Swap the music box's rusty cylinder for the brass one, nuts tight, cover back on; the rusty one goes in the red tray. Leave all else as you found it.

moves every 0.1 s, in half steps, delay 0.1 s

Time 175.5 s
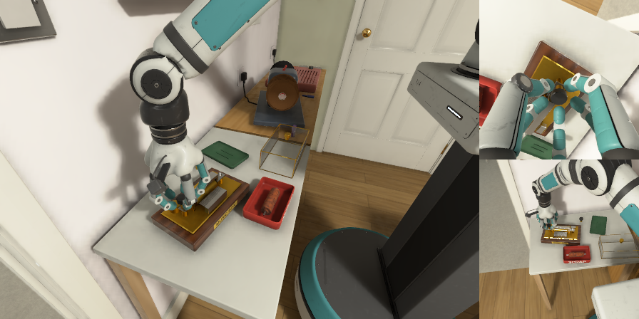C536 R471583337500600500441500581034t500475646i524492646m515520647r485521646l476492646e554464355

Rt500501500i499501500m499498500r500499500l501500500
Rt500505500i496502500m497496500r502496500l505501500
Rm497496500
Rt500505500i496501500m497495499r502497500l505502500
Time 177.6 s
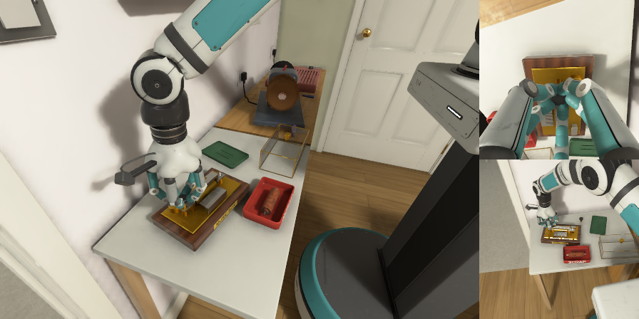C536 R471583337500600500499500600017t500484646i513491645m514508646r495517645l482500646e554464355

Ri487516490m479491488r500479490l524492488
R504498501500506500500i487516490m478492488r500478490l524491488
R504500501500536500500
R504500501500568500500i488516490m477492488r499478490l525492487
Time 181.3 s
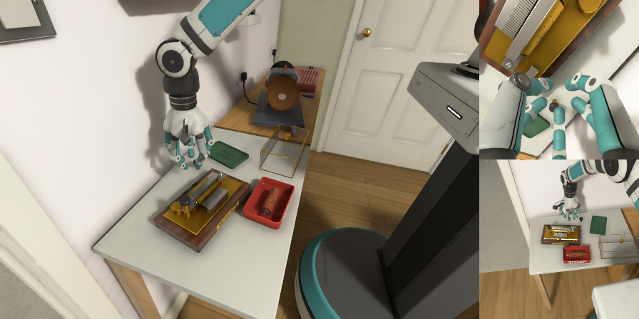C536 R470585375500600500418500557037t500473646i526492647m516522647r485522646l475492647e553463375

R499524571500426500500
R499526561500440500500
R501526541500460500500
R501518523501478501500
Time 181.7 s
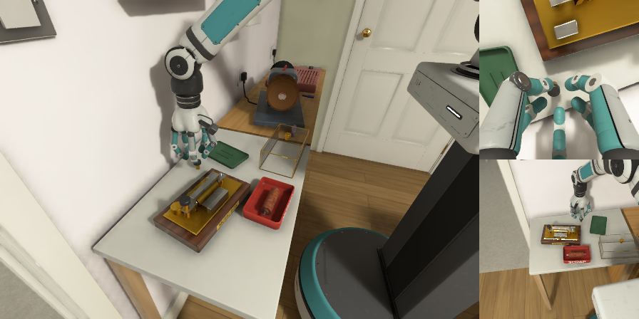C536 R469590389500600499401501511037t500473646i526492647m516522647r485522646l475492647e551468381

hold
R501498501500498500500
hold
hold
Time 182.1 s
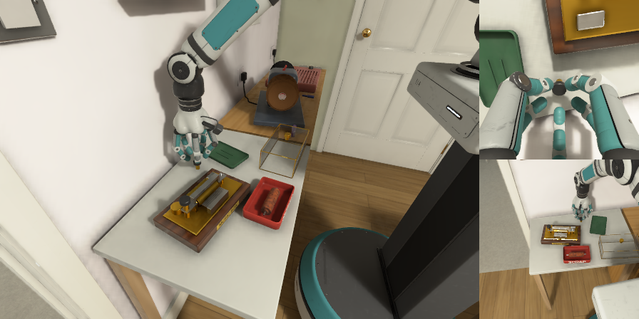C536 R469592391500600500400500504037t500473646i526492647m516522647r485522646l475492647e551469382

R503514500
R503528500
R503528500
R501518501
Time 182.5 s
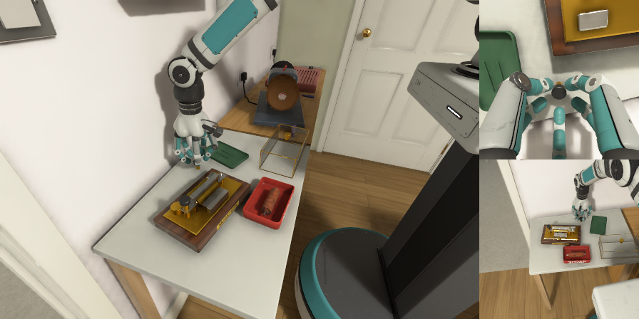C536 R469596390501600500400501504037t500473646i526492647m516522647r485522646l475492647e550472382

hold
hold
hold
Rt500503500i497501500m498497500r501497500l504501500
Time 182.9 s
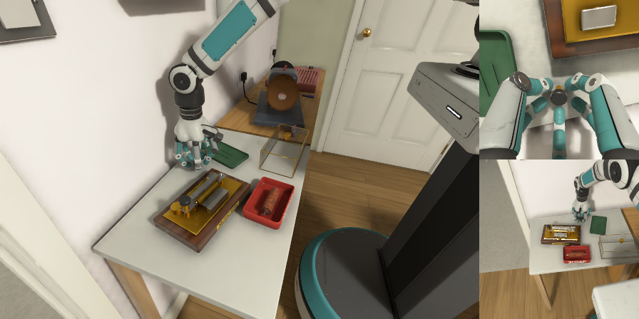C536 R469598390500600500400500504037t500473646i526492647m516522647r485522646l475492647e550473382

Rt500504500i495501500m497496500r502496500l505502500
Rt500504500m497496500l505502500
Rt500504500i495502500m497496500r503496500l505502500
Rt500504500i495502500m497496500r503496500l505502500
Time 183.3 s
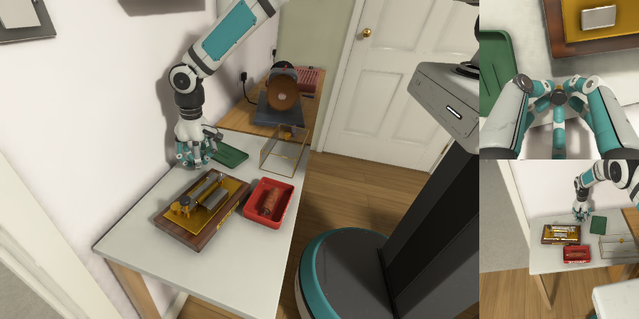C536 R469598390500600500400500504029t500477646i521493647m513518647r487518647l479493647e550473382

Rt500504500i495502500m497496500r503496500l506502500
Rt500504500i495502500m497496500r503496500l506502500
Rt500504501i495502500m496495500r503496500l504501500
Rt500505500i499500499m499500499r501500500l501500499
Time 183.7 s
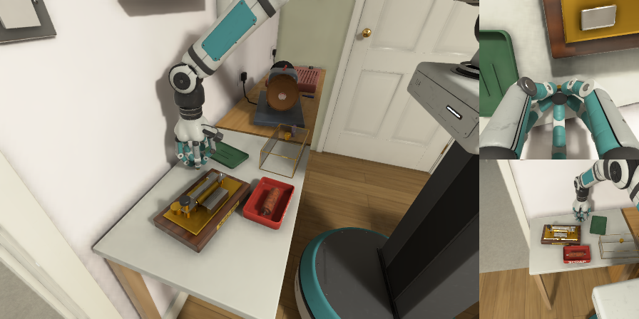C536 R469598390500600500400500504021t500482647i518494648m511515648r489515647l483495648e550473382

Rt500502499i494502497m496495497r503496498l507502497
Rt500506496i489504493m493490493r507491494l513504493
R501500501t500509493i483505490m490485490r510486490l518506489
Rt500510494m490485490
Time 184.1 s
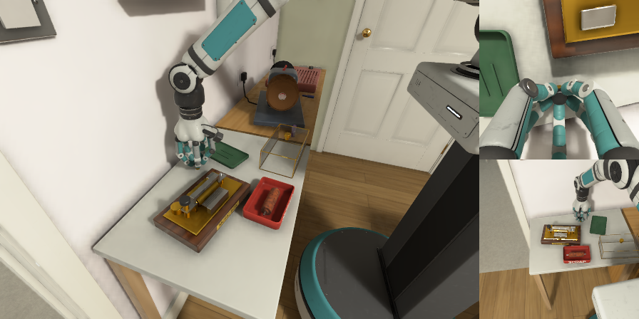C536 R469598390500600500400500504018t500483646i517495647m511514647r490514647l484495647e550473382

Rm490486491
hold
Rl517506491
Ri484506491
R503488500500494500500
R504470498500482500500
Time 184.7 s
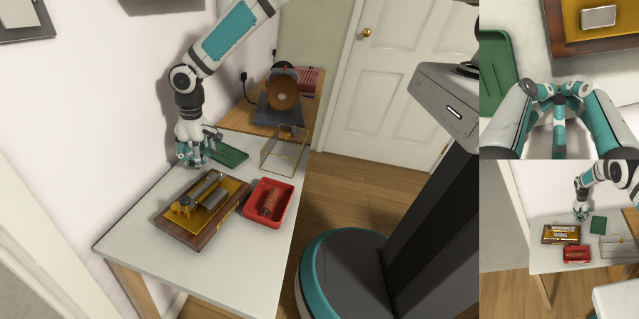C536 R469598390500600500400500504018t500483646i516494647m511514647r490514646l484495647e550473382

R507456495500460500500
R512452489500432500500
R516458482500416500500
R519466479500412500500
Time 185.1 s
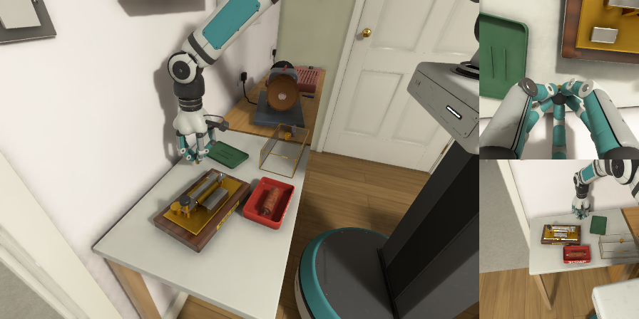C536 R470589388500600500406500466018t500483646i516494647m511514647r490514646l484495647e553465380

R520472478500412500500
R520478478500412500500
R520482478500410500500
R523484477499410499500
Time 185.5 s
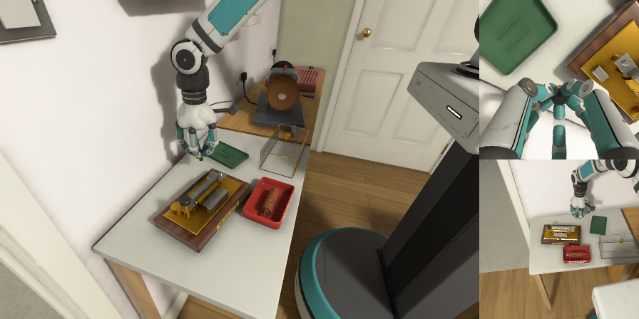C536 R474584383500600501447500415018t500483646i516494647m511514647r490514646l484495647e555458377

R523484477499412499500
R520486478500412500500
R521486476500410500500
R523488475500410500500
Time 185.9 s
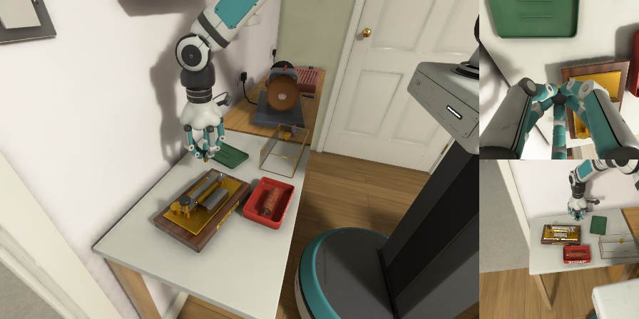C536 R479581378500600500512500401018t500483646i516494647m511514647r490514646l484495647e558453375

R523488475500412500500
R524488476500412500500
R525490472499410499500m489487491r508487492l517505490
R528490469499410499500
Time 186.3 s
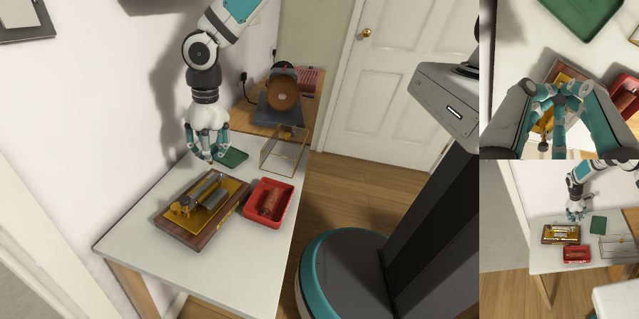C536 R483579372500600501571500430018t500483646i516494647m511514647r490514646l484495647e561449372

R528496469499418501500
R525502472499432501500
R519506482500454500500
R509502492500480500500
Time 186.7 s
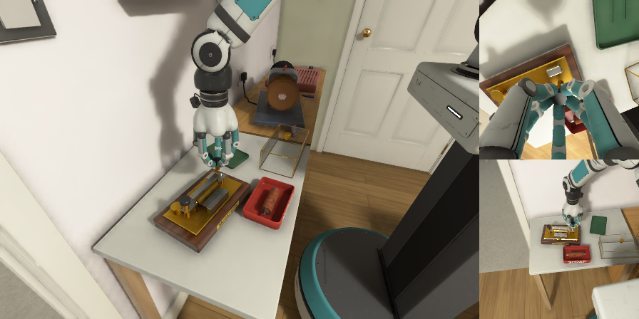C536 R488580365500600500598500479018t500483646i516495647m510514647r490513646l484495647e563447369

hold
R501498501
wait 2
Rm490487491l517507489
hold
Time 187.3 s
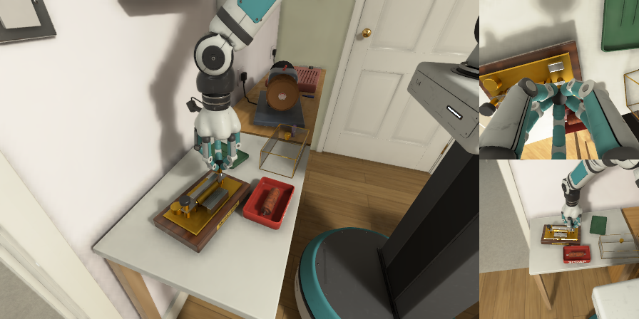C536 R489580365500600500599500483018t500483646i516495647m510514647r490513646l484495647e563447369

R504500501
R504504501
R504506501
R501508501
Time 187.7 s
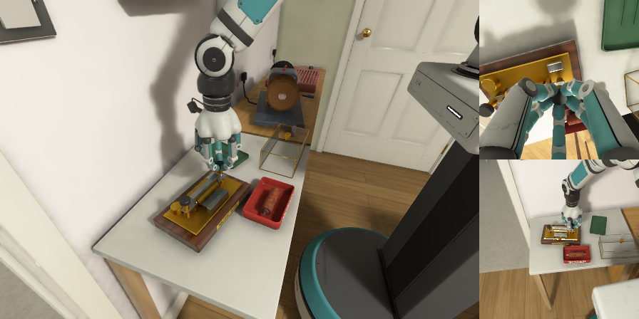C536 R489581365500600500599500483018t500483646i516495647m510514647r490514646l484495647e563447369

R501510501
R501498501
hold
hold
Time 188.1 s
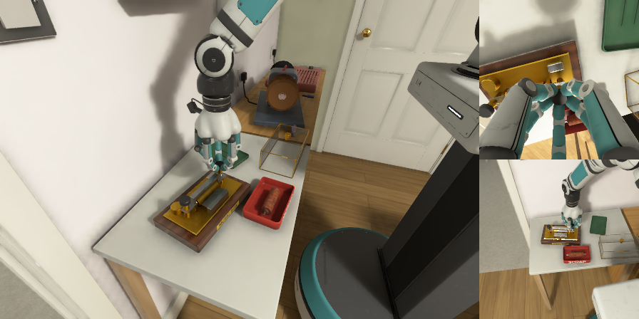C536 R489581365500600500599500483018t500483646i516495647m510514647r490513646l484495647e562447369

R504498501
hold
hold
R504496501
R504492501
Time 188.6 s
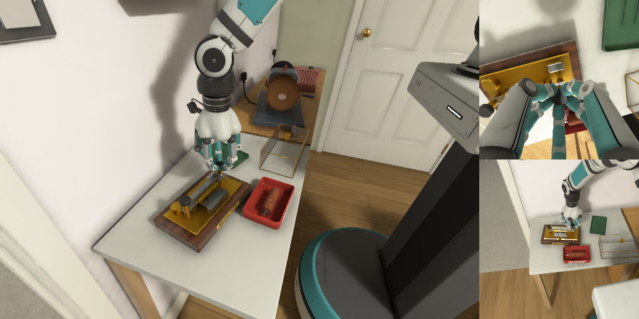C536 R489581365500600500599500483018t500483646i516495647m510514647r490513646l484495647e563447369

R501492501
hold
hold
hold
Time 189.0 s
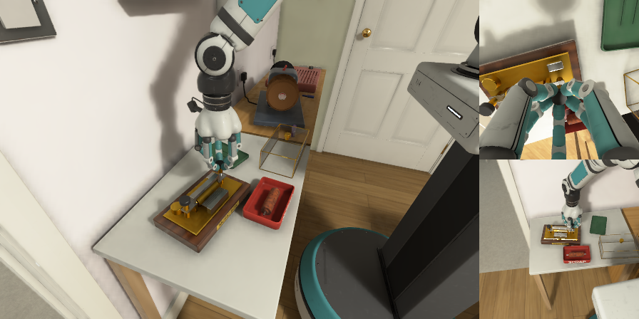C536 R489580365500600500599500483018t500483646i516495647m510514647r490513646l484495647e563446369

R503498500500498500500
R504500498
R504502498
R504506501
R504508501
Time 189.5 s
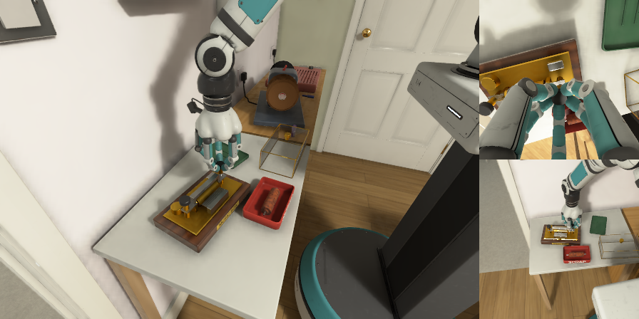C536 R490581364500600500599500484018t500483646i516495647m510514647r490513646l484495647e563447369

R501508501
R501506501
hold
hold
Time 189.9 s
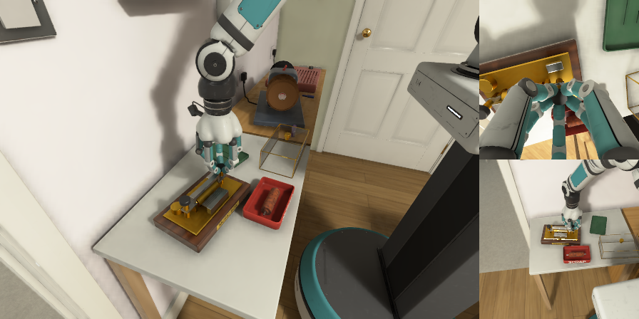C536 R490583365500600500599500484018t500483646i517495647m510514647r490514646l484495647e562448369

R501500501500544500500i485505492m491487492r509488492l516506491
R501500501500588500500
R501498501500604500500
R501500501500606500500
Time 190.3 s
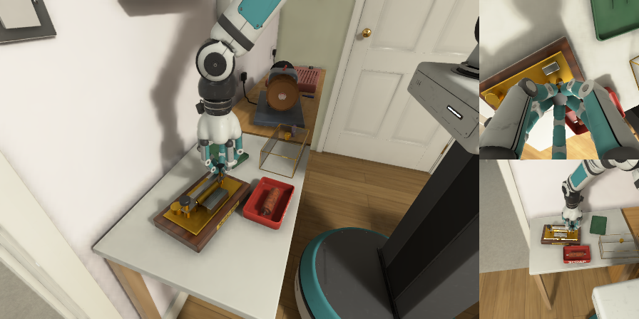C536 R490583365500600500584500446018t500483646i517494647m511514647r491514646l484496647e562448369

R501500501500606500500t500508495i486505492r507488492l516505491
R503498500499606501500
R503498500499606501500
R501498501500606500500
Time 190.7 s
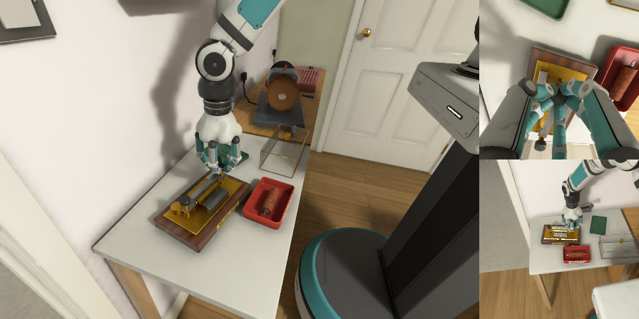C536 R490583365500600500519500402018t500483646i517494647m511513647r491514646l484495647e562448369

R501498501500606500500
R501498501500606500500
R501498501500606500500
R503498500500606500500t500509496i486507492m490489492r507489493
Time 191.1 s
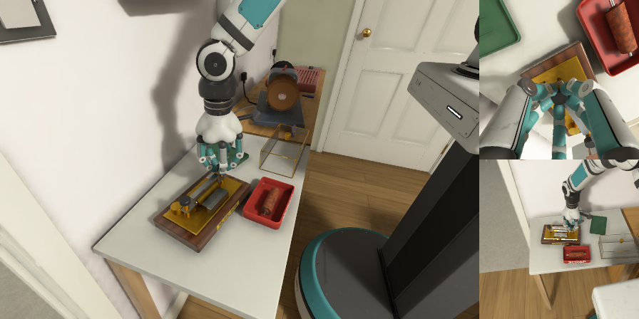C536 R490583365500600500443500418018t500483646i517494647m511513647r490513646l484495647e562448369

R503498500500606500500
R503498500500606500500
R503498500500606500500
R503498500500606500500
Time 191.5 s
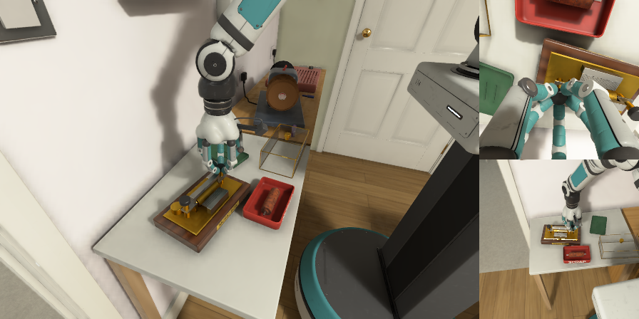C536 R490583365500600500401500483018t500483646i516494647m510514647r490514646l484495647e562448369

R503498500499606501500
R503498500499604501500
R503498500500604500500
R503498500500606500500
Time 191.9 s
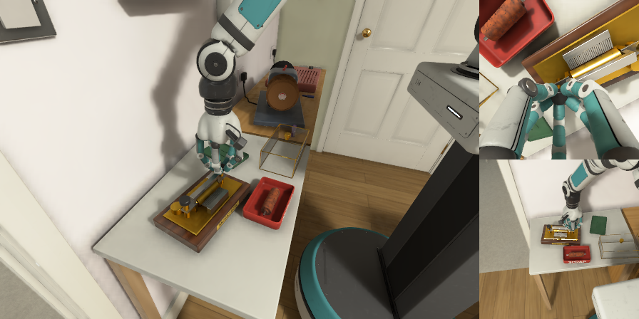C536 R490583365500600500419500558018t500483646i516495647m510514647r490514646l484495647e562448369

R503498500500606500500
R501498501500606500500
R501498501500606500500
R503498500500606500500
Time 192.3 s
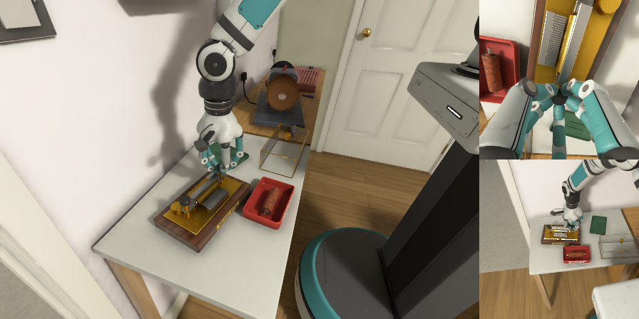C536 R490583365500600500485500599018t500483646i516495647m510514647r490514646l484495647e562448369

R503498500500606500500
R501498499500606500500
R501498499500606500500t500507496i488505493m491489492r507489493l514504492
R501498501501606501500t500503498i494502497m496495497r503495497l507502497
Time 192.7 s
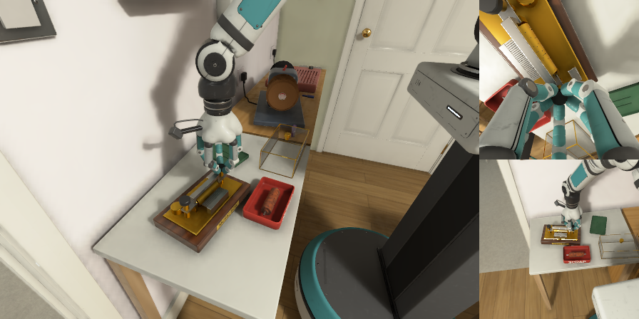C536 R490583364501600500561500579018t500483646i517495647m510514647r490514646l484495647e562448369

R501498501501604501500t500499500i500499500m500499500r499500500l500499500
R503498500500578500500i501500500m500501500l499500500
R501498501499536501500t500499500m500501500r499500500
Rt500499500i500500499r499501500l499500500
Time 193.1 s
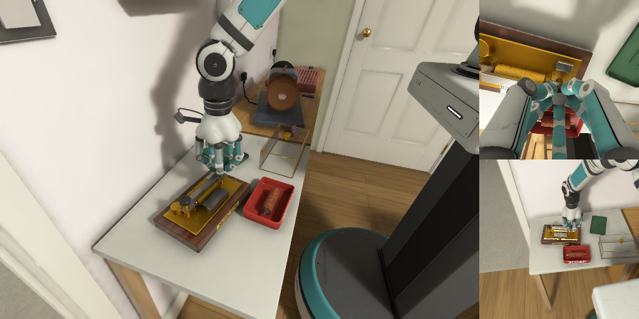C536 R490583364500600500596500527021t500482646i518494647m512515648r489515647l483495648e562448369

R503498500500500500500t500498500i502500500m500501500r499501500l498499500
Rt500495500i506498499m503505499r497504499l494497499
hold
Rr498503500
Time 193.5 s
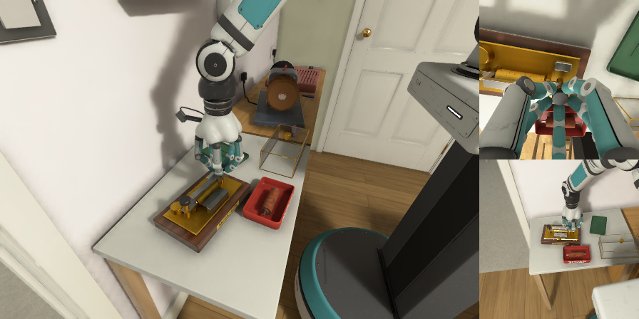C536 R490583364500600500597500526027t500479646i521493647m513518647r488517646l480494647e562448368

R503498503500480500500i501500501m501501500l498499500
R503496503500440500500
R501494501500408500500i499500500
R501492501500398500500
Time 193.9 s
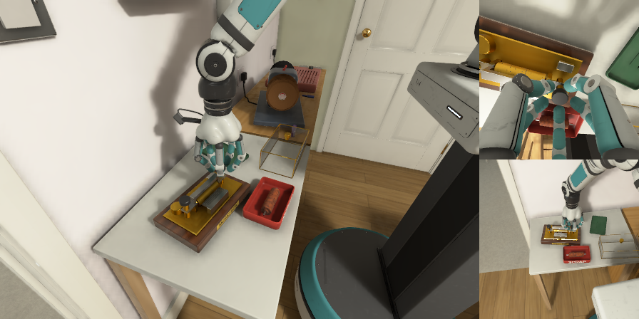C536 R490582364500600500585500553032t500477646i524493647m515520647r486520647l477492647e562448368

R501492501500398500500
R503494503500396500500
R501496501500396500500
R501498501497396500500
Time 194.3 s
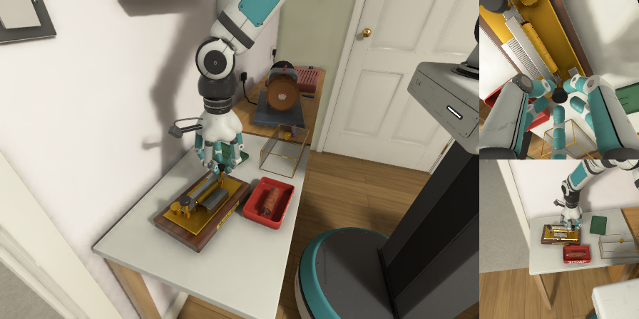C536 R490582364500600501522499597032t500477646i523493646m515520647r486520647l477492647e563447368

R501498501499396499500
R503498503500398500500
R501498501500398500500
R501498501500396500500
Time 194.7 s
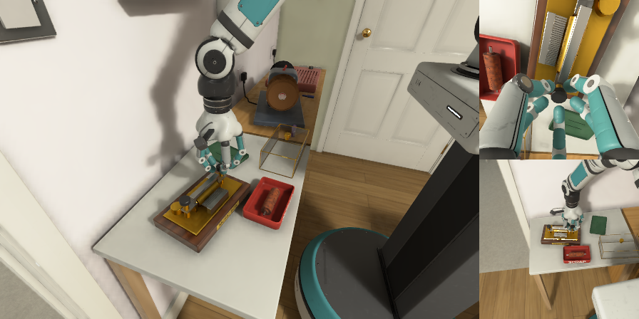C536 R490582365500600500448500585032t500477646i523493646m515520647r486520647l477492647e562447369

R501498501499396501500
R503498500499396501500
R504496501500398500500
R501496501500398500500
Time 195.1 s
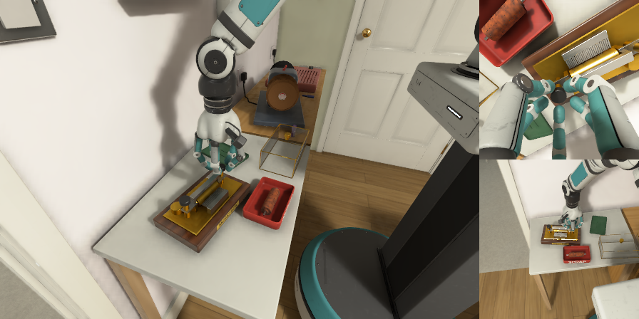C536 R490582364500600500403500523032t500477646i523493646m515520647r486520647l477492647e563447369

R501498501500396500500
R501498501500396500500
R503498500500396500500
R501498501500396500500
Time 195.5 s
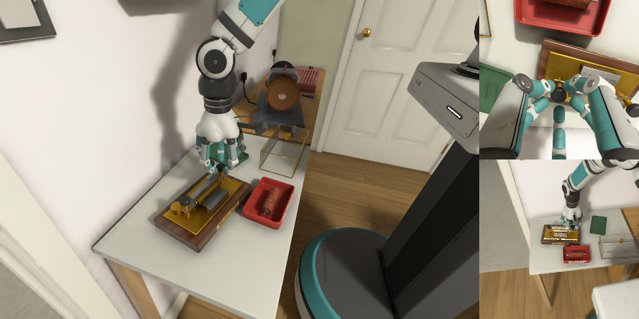C536 R490581364500600500414500448032t500477646i523493646m515520647r486520647l477492647e562447369

R503498503500396500500
R503498503500398500500
R503498500500398500500
R503498500500396500500
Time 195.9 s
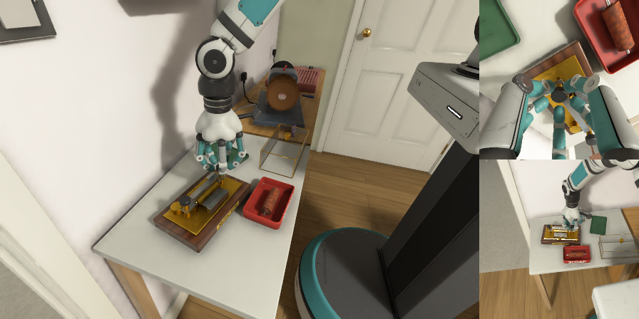C536 R490581365500600500475500403032t500477646i523493646m515520647r486520647l477492647e562447369

R501500501499396501500
R501502501499396501500
R501504501500398500500
R501504501500398500500m499499500r501499500l501500500
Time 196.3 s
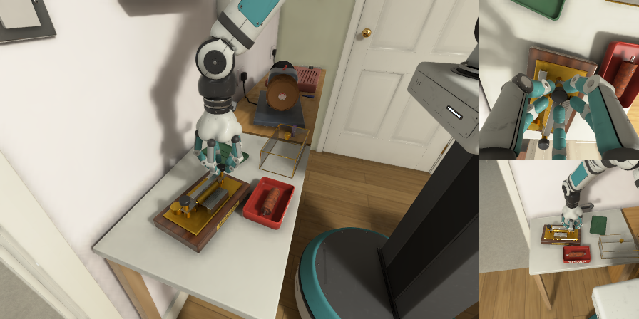C536 R490582364500600500551500414032t500477646i523493646m515520647r486520647l477492647e562448369

R503502503500396500500t500503501i496501500m497496500r503496500l504501500
R504498501500396500500t500504501l505502500
R503498500499420501500t500504500i496501500m497496500r503496500l505502500
R501498501499462501500t500506500i495502500m497495500r503495500l505502500
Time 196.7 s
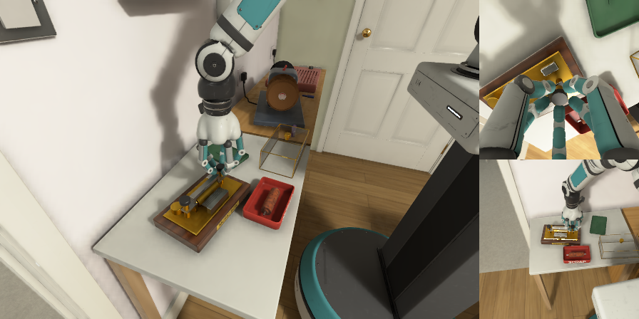C536 R490583364501600500596499473025t500479647i520493646m512517647r488517647l480493647e562448369

Rt500506500m497496500r503496500l505502500
Rt500503500i498501500m499499500r502497500l505502500
R503498500500500500500t500502498i497501498m497496497r503496497l503501498
R503500500500524500500t500506496i491503495m494491494r506492494l508502495
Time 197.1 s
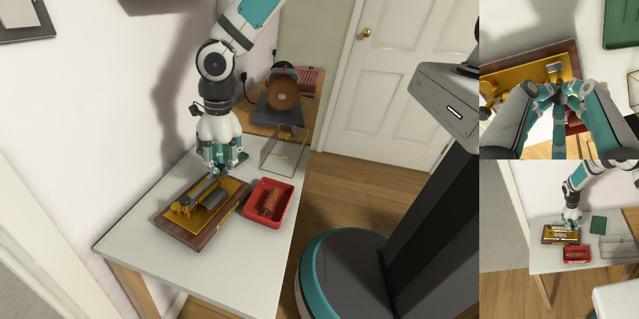C536 R490583365500600500598500482021t500482648i518494647m511516648r489515648l483495648e562448369

R503500503500566500500t500510494i486504492m491487491r509488491l512504492
R501498501500594500500t500511494i486505492r508488492l513504492
R501496501500604500500m491488492
R501496501500606500500t500510495
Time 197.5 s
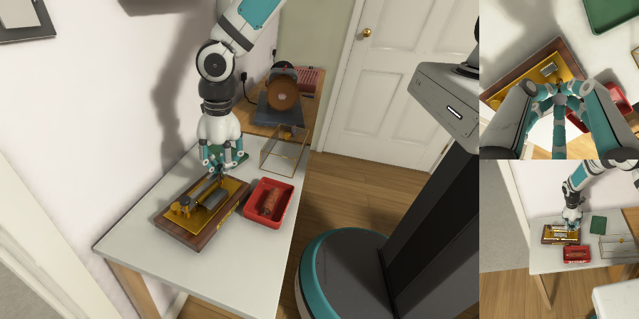C536 R490583365500600500577500436018t500483646i517494646m511514647r491514646l484495646e562448369

R503496500500606500500
R503496500500606500500l513503493
R503496500500606500500
R503496500500604500500
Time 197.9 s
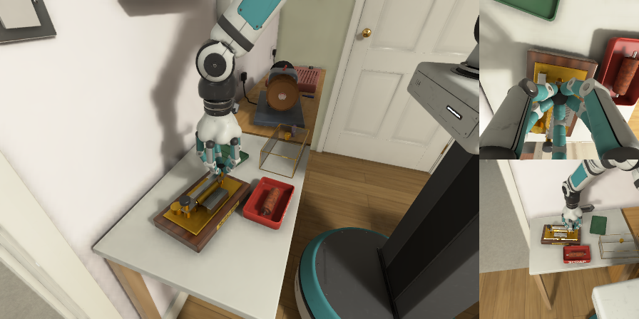C536 R490583365500600500507500400018t500483647i517494646m511514646r491514646l484495646e562448369

R503496500500604500500
R503496500500606500500
R503496500500606500500
R503496500500606500500
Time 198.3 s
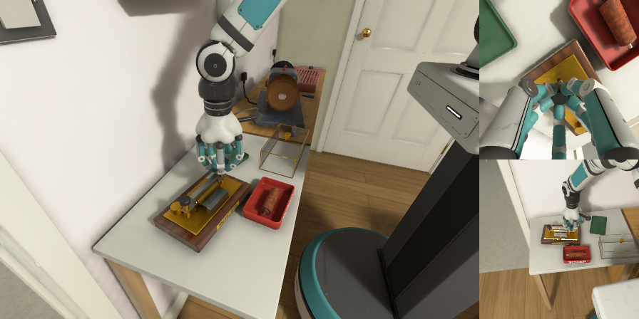C536 R490583365500600500434500425018t500483647i517494646m511514646r490514646l484495646e562448369

R503496500500606500500
R503496500500606500500
R503496500499604501500i487506493m491489493
R501496499499604501500
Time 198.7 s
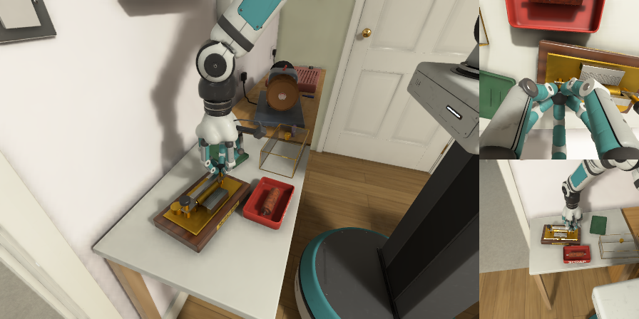C536 R490583365500600500400500495018t500483647i517494646m511514646r490514646l484495646e562448369

R501496499500606500500
R501496499500606500500
R501496499499606501500
R500496500499606501500
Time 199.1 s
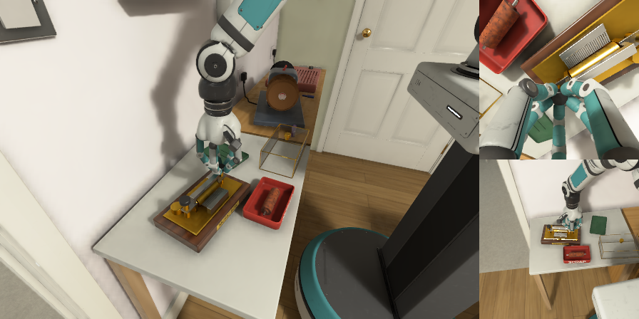C536 R490583365500600500426500567018t500483646i517494646m510514647r490514647l484495646e562448369

R500496500500606500500
R500496500500604500500
R500496500500604500500
R500496500499606501500
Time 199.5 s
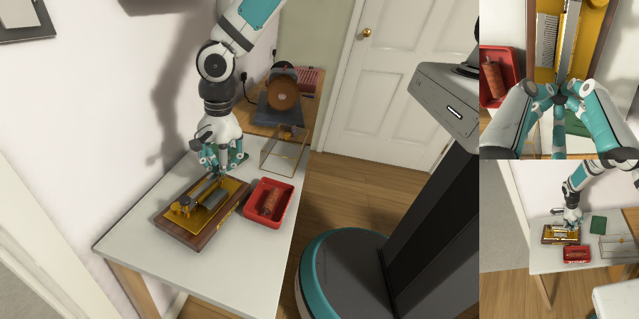C536 R490583365501600500496500600018t500483646i517494646m510515647r490514647l484495646e562448369

R501496501500606503500
R501496501501606501500
R501496501500606500500t500507496i492504495m494492495r505492495l509502495
R501496501500606500500t500502499i498501499m498498499r501498499l502500499
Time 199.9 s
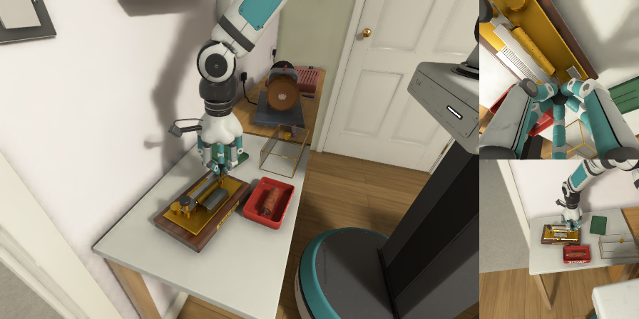C536 R490583364500600500569500573018t500483646i517495646m510515647r490514647l484495646e562448369

R501496501500596500500t500499500i501500500m500501500r499500500l499500500
R501496501500556500500r500501500
R501496501500518500500t500499500i501500500m500501500r500501500l499500500
Rt500499500r500501500
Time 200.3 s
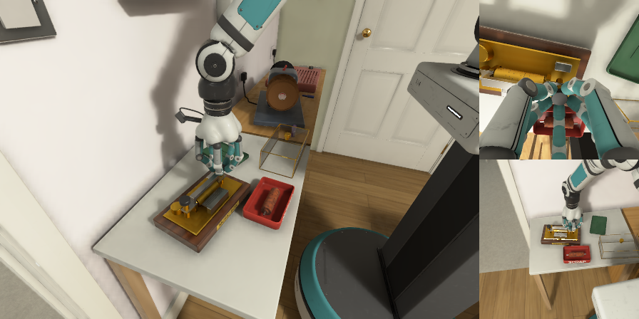C536 R490583365500600500597500526022t500482647i518494647m511516647r489516647l482495647e562448369

Rt500496499i503499499m502503499r498502499l497498499
Rt500495500i504498500m503504499r497504499l495498500
R503498500499496501500i504499500m503503499
R504496501499462501500r498502500
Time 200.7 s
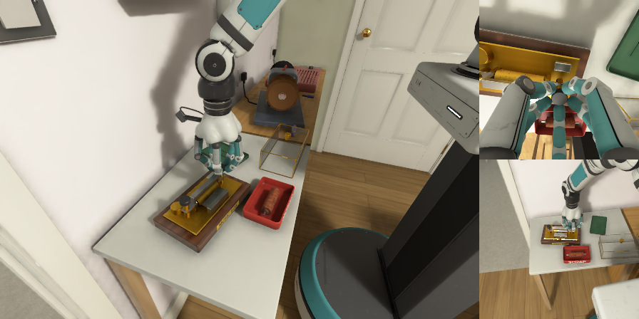C536 R490583365500600500597500526028t500478646i521493646m513519646r487518646l479494646e562448369

R503494503500420500500
R501494501500400500500
R501494501500398500500
R501494501500396500500
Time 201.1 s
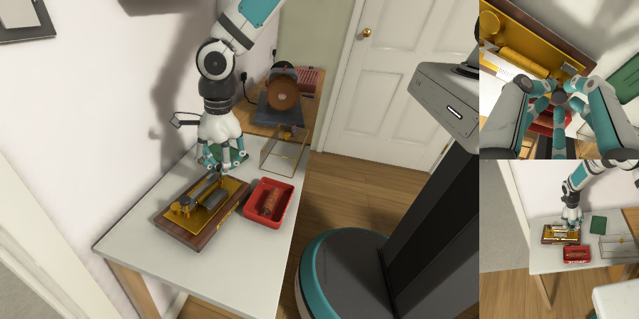C536 R490582365500600500566500575032t500476647i523493647m514520646r486519646l477493647e562447369

R501494501500396500500
R503496500500396500500
R503498500500398500500
R501498501500398500500
